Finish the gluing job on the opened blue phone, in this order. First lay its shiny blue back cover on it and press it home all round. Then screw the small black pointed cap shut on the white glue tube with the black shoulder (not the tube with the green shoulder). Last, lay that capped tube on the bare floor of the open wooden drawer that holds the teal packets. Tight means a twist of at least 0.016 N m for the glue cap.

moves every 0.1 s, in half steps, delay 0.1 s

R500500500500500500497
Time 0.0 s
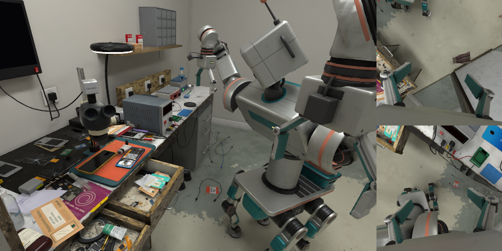C525 R523576520500600500458500591144e547531598 L557562322500600500542500409144e636526329

R500502511499508501500
R500508530497520500492
R501514552494548500500
R502518569490584499495
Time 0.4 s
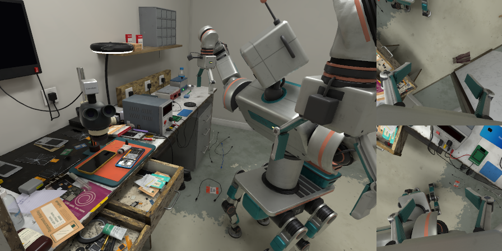C525 R523577523500600499464501593136e548533600 L557562322500600500542500409144e636526329

R502520578491608498500
R501522579491620495500
R499522575493618493495e498612547
R497520568493608493500e496604537
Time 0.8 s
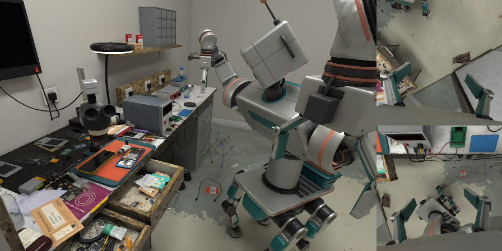C525 R523580535499600493521507597127e550549610 L557562322500600500542500409144e636526329

R496518561494596492500e524572530
R493518561494594492494e578530525
R489522568494604489500e631494520
R484526577492616488495e639492514
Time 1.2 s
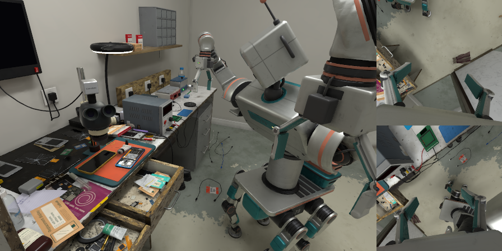C525 R522583547498599488575509565120e558563616 L557562322500600500542500409144e636526329

R475528580489624485500e616506509
R468530579488626484495e582520508
R458530575489626482500e554524506
R452530570491626481497e529522504
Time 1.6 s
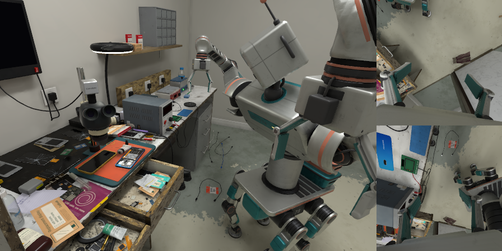C525 R517588559498598483600502501109e574565618 L557562322500600500542500409144e636526329

R443532565492626479500e507522504
R435532557493626478497e487522505
R429532548492624476500e471524506
R425530540492624476500e458524505
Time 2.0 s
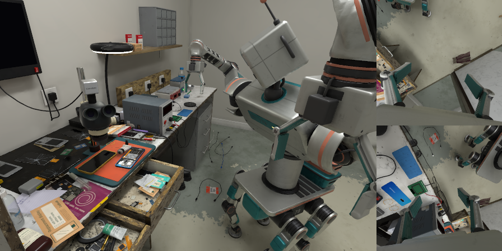C525 R507593569497598479576488436103e574568619 L557562322500600500542500409144e636526329

R421528533493624475500e448526504
R416528526495626473495e441526503
R414528519495626473500e431526499
R413526515495626473500e429526497
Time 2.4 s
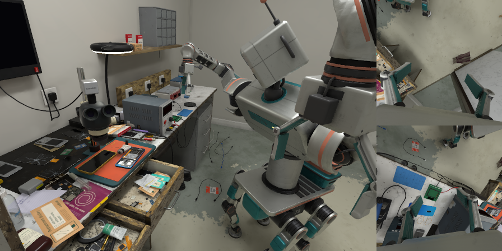C525 R496597573497597477523478405098e568572619 L557562322500600500542500409144e636526329

R413526512495626473500e429526495
R413526512493628472496e429526492
R413530512493628472500e432526489
R416532512493628472497e436524487
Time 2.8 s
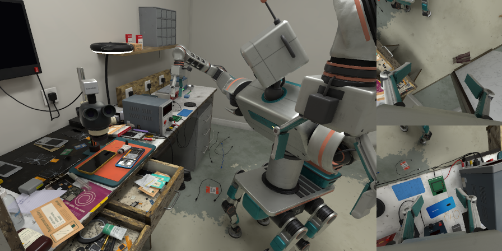C525 R480602576496597476444478420094e553577618 L557562322500600500542500409144e636526329

R417536514493630472500e441524487
R420542513492632471500
R423548513490632469500
R427554515492622471500
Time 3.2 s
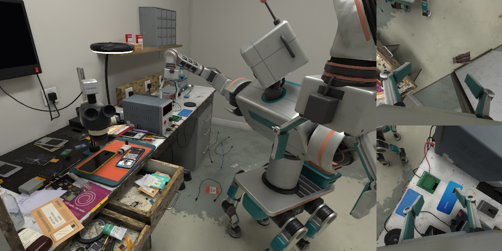C525 R467609578495597475403489480091e544580616 L557562322500600500542500409144e636526329

R433560514493596478500
R440564515497566486497
R447570516
R453570516
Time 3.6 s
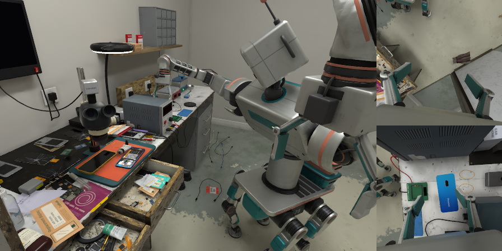C525 R457617580494597475403500523091e539581614 L557562322500600500542500409144e636526329

R462564514
R472550510
R485532505
R493514505
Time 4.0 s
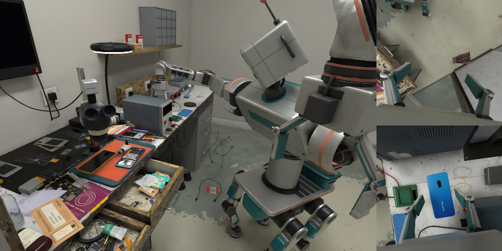C525 R451628582494597475403501526088e536582613 L557562322500600500542500409144e636526329

hold
hold
R500500500
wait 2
Re496510502
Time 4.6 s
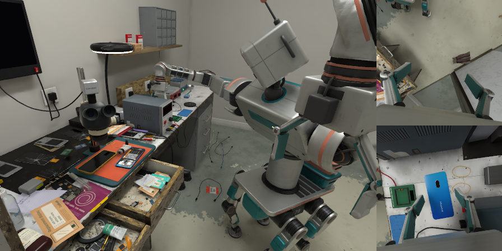C525 R451628582493597475404500526088e537582613 L557562322500600500542500409144e636526329

hold
hold
Re496514499 Le500500500
hold
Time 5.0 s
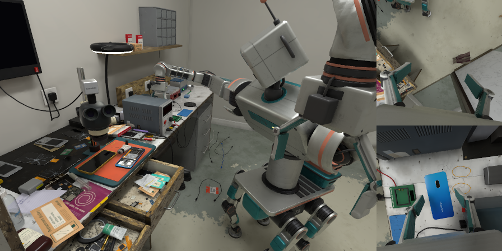C525 R451628582493597475403500526088e536584613 L557562322500600500542500409144e636526329

hold
R500500500500498500500e496512499
Re497510500
hold
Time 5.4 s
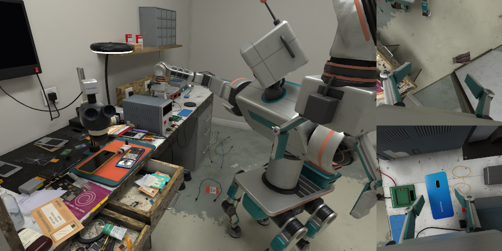C525 R451628582493597475403500526088e536585613 L557562322500600500542500409144e636526329

hold
hold
hold
hold
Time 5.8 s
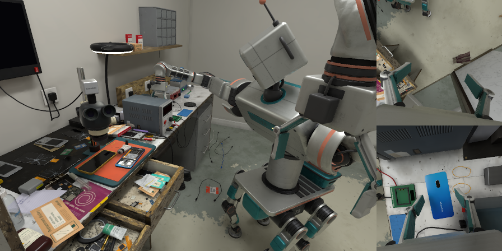C525 R451628582493597475403500525088e536586613 L557562322500600500542500409144e636527329

R500504500500500500497
R500506500500500500497
R501512501
R501514501
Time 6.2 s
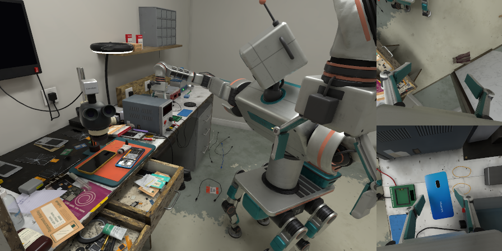C525 R451629582493597475403500525085e536586613 L557562322500600500542500409144e636527329

R503514503
R503514503500502500500
R500514503500502500497
R500514503
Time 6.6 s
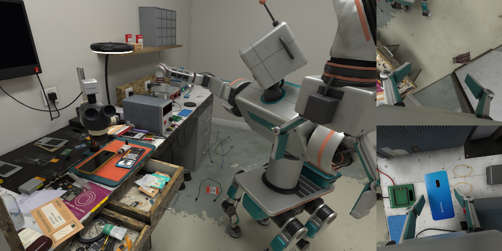C525 R451631583493597475403500526083e537586613 L557562322500600500542500409144e636527329

R501514501
R501514501
R501514501
R501514501
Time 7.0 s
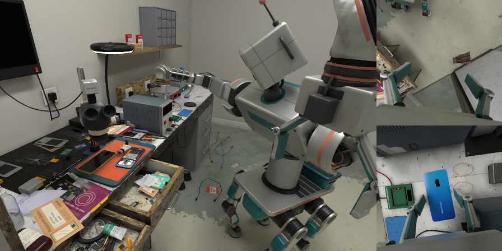C525 R451633583493597475404500526082e537587613 L557562322500600500542500409144e636527329

R501514501500500500497
R501512501
R501510501
R501510501
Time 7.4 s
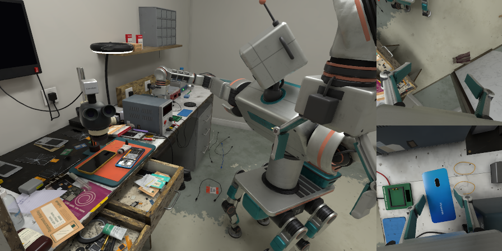C525 R451635583493597475404500526082e538587614 L557562322500600500542500409144e636527329

R500508500
R500508500
R500508500
R500500500
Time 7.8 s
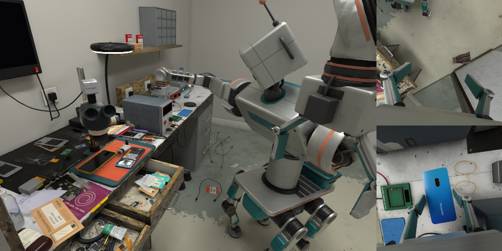C525 R452637583493597475404500526079e538587614 L557562322500600500542500409144e636527329

hold
hold
hold
hold
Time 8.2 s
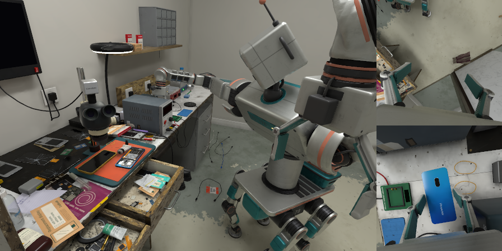C525 R452637583493597475404500526079e538587614 L557562322500600500542500409144e636527329

hold
hold
R500500500500500500492
hold
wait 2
